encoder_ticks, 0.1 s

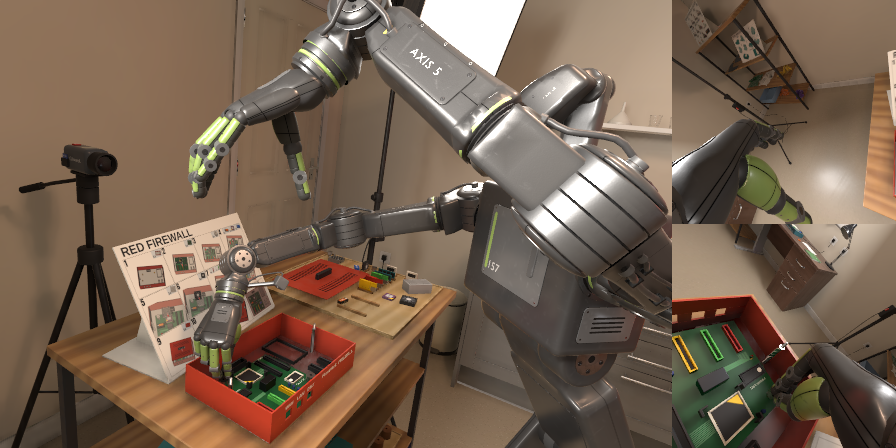R joints 69 29 -78 55 105 -57 -57, 600 -141 53, -1 1 -100, 33 94 1, 0, tips 14 41 124, 23 47 125, 6 50 125, -10 41 61, -22 40 55. L joints 111 24 -70 73 72 -98 45, 578 120 478, 0 0 -100, -100 0 0, 96, tips 15 12 123, 21 -106 124, 4 -106 125, -13 -107 122, -28 -104 102. Torso joints 443. Base. Camera 610 605 568, -26 -93 -25, -97 24 11
2829,2374,1166,2677,3239,1402,1405,0,14,41,124,23,47,125,6,50,125,-10,41,61,-22,40,55,3315,2317,1247,2873,2869,935,2562,96,15,12,123,21,-106,124,4,-106,125,-13,-107,122,-28,-104,102,443,0,0,2048

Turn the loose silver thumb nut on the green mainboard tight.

2844,2285,1203,2493,3289,1249,1152,0,15,45,123,24,50,125,6,49,125,-10,41,62,-21,40,55,3316,2316,1247,2873,2869,934,2562,96,15,12,123,21,-106,124,4,-106,125,-13,-107,122,-28,-104,102,443,0,0,2048
